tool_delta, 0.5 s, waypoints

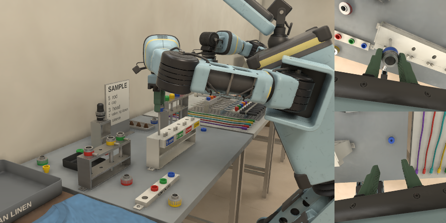R 198 258 1520, 0 100 0, 33 0 94, 44. L -22 278 1108, 0 100 0, 34 0 94, 31. Base. Camera 501, 1 26 97, 100 -2 0

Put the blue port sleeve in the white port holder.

R500500500500500500500 L500500531500500500494
